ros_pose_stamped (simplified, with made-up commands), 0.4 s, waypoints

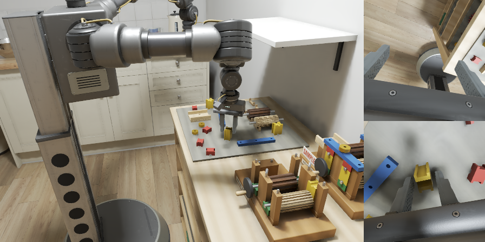R 517 -217 52, 0 0 -100, -74 67 1, 36. L 552 311 220, 0 0 -100, 0 -100 0, 110. Base. Camera 85 -1048 575, 25 85 -46, 95 -31 -5
right_pose: {position: {x: 0.5167, y: -0.2169, z: 0.0515}, orientation: {x: 0.407, y: -0.914, z: -0.003, w: 0.001}}
right_gripper: {position: 0.0364}
left_pose: {position: {x: 0.5517, y: 0.3108, z: 0.2198}, orientation: {x: 1.000, y: 0.000, z: 0.000, w: 0.000}}
left_gripper: {position: 0.1100}
base: {forward: 0.0000, left: 0.0000, turn_left: 0.000}

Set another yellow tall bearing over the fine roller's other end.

right_pose: {position: {x: 0.5169, y: -0.2173, z: 0.0475}, orientation: {x: 0.407, y: -0.913, z: -0.002, w: 0.001}}
right_gripper: {position: 0.0000}
left_pose: {position: {x: 0.5516, y: 0.3102, z: 0.2201}, orientation: {x: 1.000, y: 0.000, z: 0.000, w: 0.000}}
